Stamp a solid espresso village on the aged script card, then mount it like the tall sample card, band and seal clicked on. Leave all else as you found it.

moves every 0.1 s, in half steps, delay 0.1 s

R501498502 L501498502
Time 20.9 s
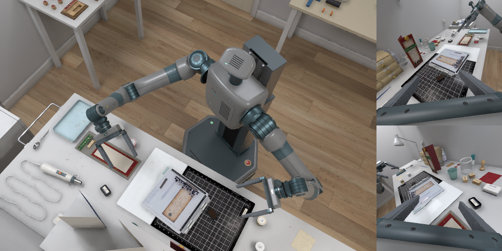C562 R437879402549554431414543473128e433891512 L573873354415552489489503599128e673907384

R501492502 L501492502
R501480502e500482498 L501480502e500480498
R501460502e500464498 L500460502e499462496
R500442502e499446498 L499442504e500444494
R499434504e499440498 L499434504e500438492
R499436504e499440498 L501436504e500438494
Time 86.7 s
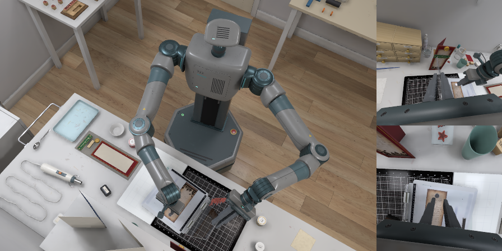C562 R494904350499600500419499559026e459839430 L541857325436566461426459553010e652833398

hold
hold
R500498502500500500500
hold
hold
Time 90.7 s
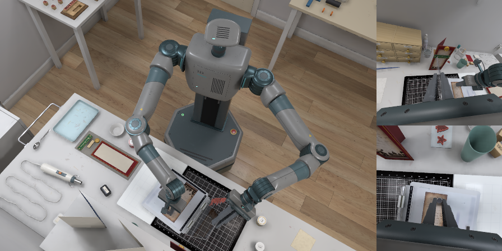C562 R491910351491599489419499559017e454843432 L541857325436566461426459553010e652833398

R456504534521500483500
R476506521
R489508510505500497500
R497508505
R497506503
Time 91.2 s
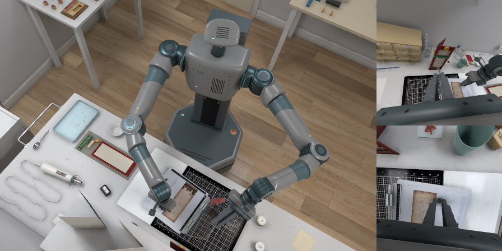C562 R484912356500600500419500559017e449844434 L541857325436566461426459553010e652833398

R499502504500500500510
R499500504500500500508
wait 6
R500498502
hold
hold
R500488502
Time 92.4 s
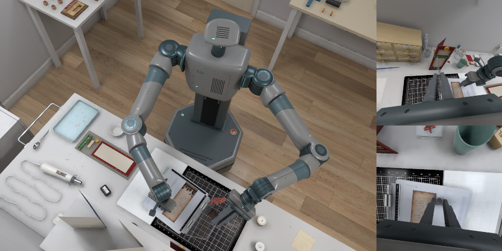C562 R484912356500600500419500559025e449845434 L541857325436566461426459553010e652833398

R503482505
R528480513
R554486524500500500518
R577492532
R586494536500502500540
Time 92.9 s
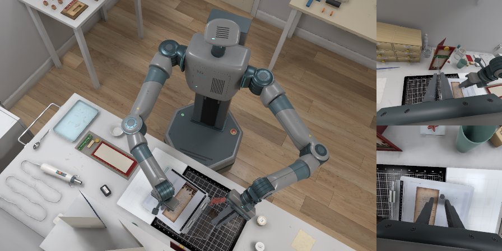C562 R489910358500600500419500559043e450844434 L541857325436566461426459553010e652833398

R589496539500502500537
R585496538
R563498530
hold
R512498509
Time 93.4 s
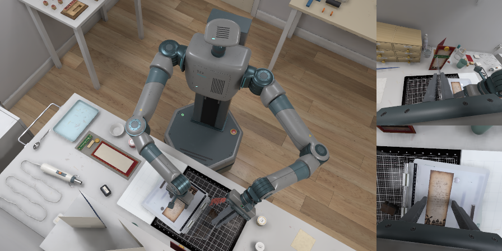C562 R505910364499600500420499559080e454845432 L541857325436566461426459553010e652833398

hold
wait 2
R500506502
R500516502498498500500
R500520502
R497518503
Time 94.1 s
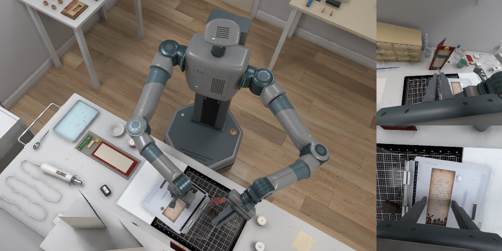C562 R506911364500600500419500559080e455846432 L541857325436566461426459553010e652833398

R498518501
R498518501
R500518502
R500518502500500500496
L498500501
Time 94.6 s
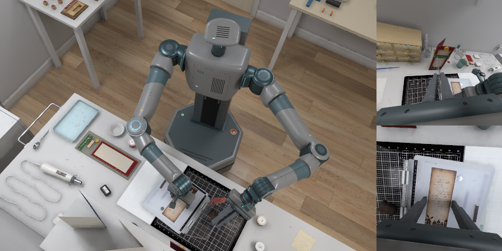C562 R506913364500600500419500559080e455847433 L541857325436566461426459553010e652833398

R500520502500500500496
hold
R497518503500500500500
R497516503
R497512503
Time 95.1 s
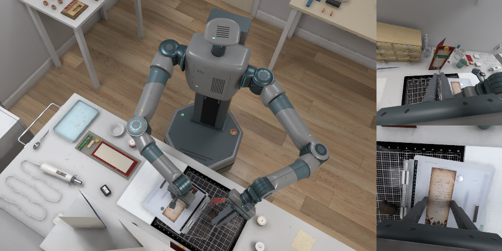C562 R506913364500600500419500559075e455847432 L541857325436566461426459553010e652834398

R497510503
R497506503
R497502503
R498498501
R498494501
R498490501
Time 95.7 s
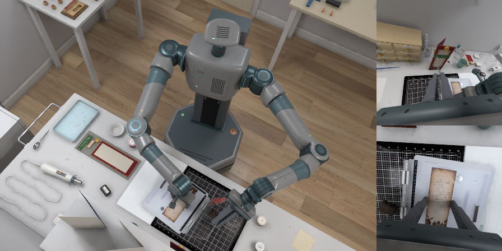C562 R506913364500600500419500559075e455847432 L541857325436566461426459553010e652834398

hold
R499490504
hold
hold
hold
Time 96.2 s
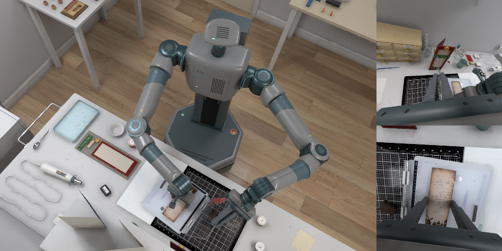C562 R506912364500600500419500559075e454846432 L541857325436566461426459553010e652833398

R500486502
R499472504
R497446505
R489428510500498500500
R465434524500484500500
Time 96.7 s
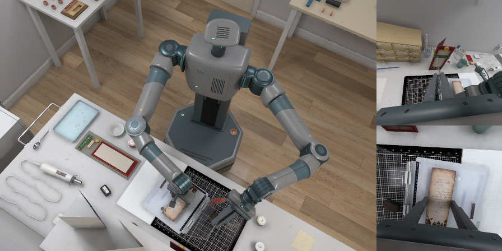C562 R506907364500600500419500559075e454844432 L541857325436566461426459553010e652833398

R438454542500466500500 L494496507499500498500
R413478559500452500500 L474488520491502487500
R401492566500446498500 L449478537482502475500
R396500569500444498500 L432472551474500465500
R394504570502444499500 L424472555469500459503
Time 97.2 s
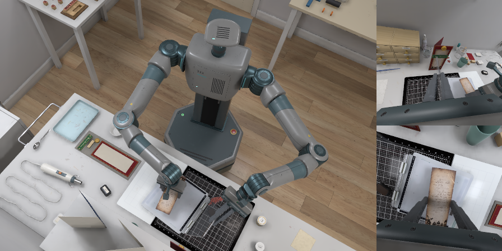C562 R492900373500600499407500537075e440840438 L537855328440568458424468556010e650832397

R394506570502444500500 L424476557470500457500e408442464
R396506571502444500500 L424480555470500457508
R396506571502444500500 L426486556470500457500
R394504570500444500500 L427492554468500457515
R394504570500444500500 L421502561467500459500
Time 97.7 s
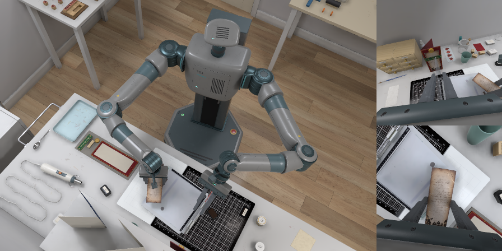C562 R472901386500600500400500499075e420841451 L522852339461572443419503559035e633821391

R394504570500446500500 L411514566469500459511
R396504571502444500500 L403528575475500467500
R396504571502444500500 L396542577484500475500e346494490
R396504569502444500500 L398558577e365512495
R396504569500444500500 L400572576497500495500e374532499
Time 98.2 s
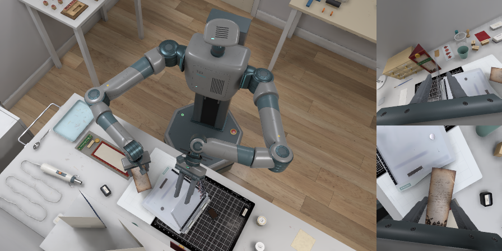C562 R451902400500600500408500461075e404841468 L504857352478568431424532556048e606815387

R398504569500444500500 L408588572500500502500e392552502
R398504569500444500500 L413600567503500505503e400564506
R398504569502444500500 L423612559e411570509
R398506569501446502500 L433618553
R405510565501448502500 L443626546
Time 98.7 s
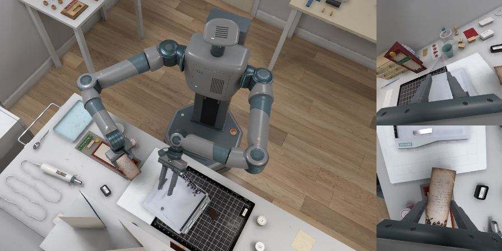C562 R430904413500600500429500429075e392840487 L485875365478568431423532556048e583823387

R416516557500452500500 L453626538
R442524541500466500500 L466622529
R467532525 L476608521
R487538511 L486590515
R497538503 L491570510
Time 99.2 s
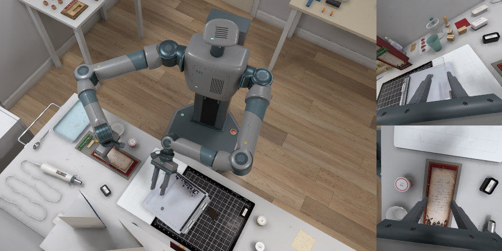C562 R416908422500600500449500414075e386841502 L477899372478569431423531556051e572839390

R501528502 L496546507
R502514500 L499526506
L501512504
L501506504
L501502502
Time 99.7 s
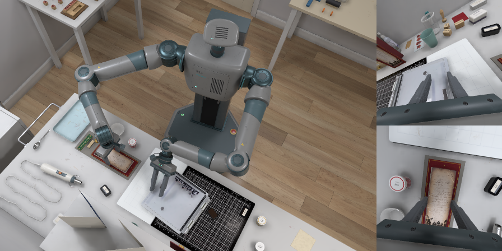C562 R416913422500600500449500414075e386843502 L475908373477569431423531556051e570846391

L500500502
L500498502
L499498504
L499498504
hold
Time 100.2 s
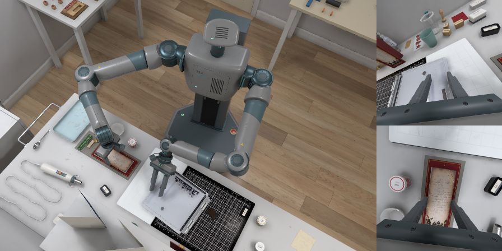C562 R416913422500600500449500414075e386844502 L475908373477569431423531556051e569847392

L500498502
L499494504
L497480505
L494468507e489480501
L496468507e489478501
hold
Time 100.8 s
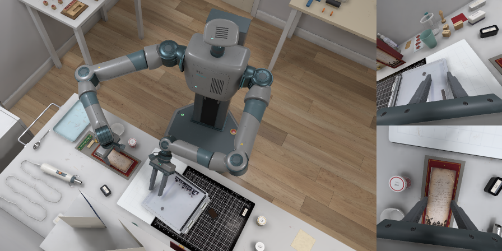C562 R416913422500600500449500414075e386843502 L474906374477569431423531556051e568846392

hold
L502496500
hold
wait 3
R504496499 L506498500
hold
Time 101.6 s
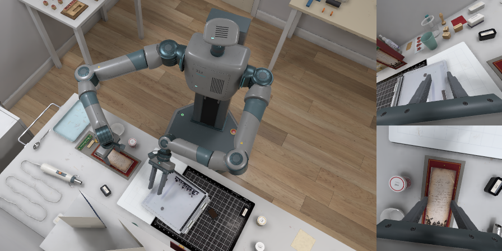C562 R416913422500600500449500414075e386843502 L474904374477569431423531556051e568843392

hold
hold
hold
R501502502
R501506504
hold
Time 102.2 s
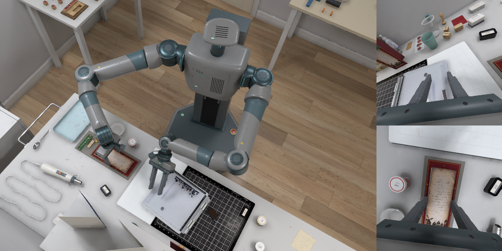C562 R416913422500600500449500414075e387843502 L474904374477569431423531556051e568843392

L502498500
hold
R502498500
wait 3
R502498500500498500500
hold
hold
